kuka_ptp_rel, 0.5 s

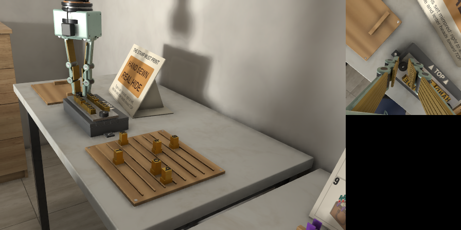R joints -31 52 88 0 40 -6, 775 454 68, 0 0 -100, 60 -80 0, 25. Torso joints 148. Camera 450 -512 369, 55 75 -36, 82 -57 6

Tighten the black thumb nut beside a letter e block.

PTP_REL {A1 0.04, A2 -0.02, A3 0.10, A4 0.18, A5 -0.15, A6 0.18}
GRIP(39.9)
